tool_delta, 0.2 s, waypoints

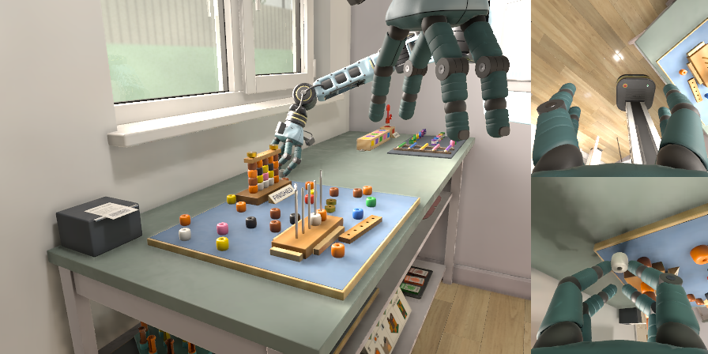R 27 280 1136, -38 88 -27, 58 0 -81, 18, tips 19 -17 131, 19 17 131, -19 11 129, -19 -11 129. L 153 48 388, 0 100 0, -23 0 97, 112, tips 19 66 131, 19 -66 131, -19 -66 131, -19 66 131. Base. Camera 337, -1 26 97, 100 4 0

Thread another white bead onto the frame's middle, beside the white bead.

R472508456500500500485t500505499i500491497m500500500r500500500 L500500500500500500500
